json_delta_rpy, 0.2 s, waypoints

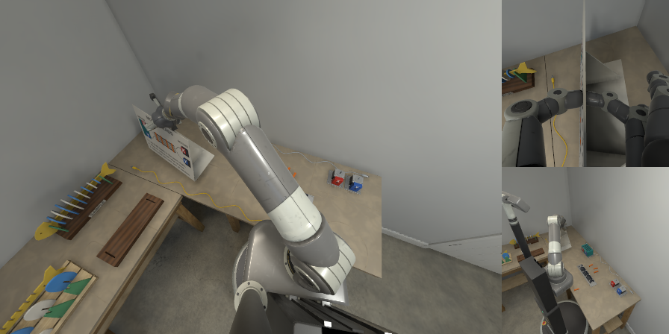R 555 711 1096, 24 71 -66, 85 -49 -21, 0, tips 0 -13 157, 30 99 175, 0 7 159, -30 99 175. Base. Camera 8 168 1693, 52 8 -85, 15 -99 0

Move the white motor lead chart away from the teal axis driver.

{"arm": {"position": {"x": 7.0, "y": 15.6, "z": -13.3}, "rotation": {"roll": 0.3, "pitch": -0.3, "yaw": -0.3}, "thumb": {"thumb_x": 0.0, "thumb_y": 11.3, "thumb_z": -7.4}, "index": {"index_x": 0.0, "index_y": -0.2, "index_z": 0.1}, "middle": {"middle_x": 0.0, "middle_y": -20.3, "middle_z": -13.6}, "ring": {"ring_x": 0.0, "ring_y": -0.2, "ring_z": 0.1}}}
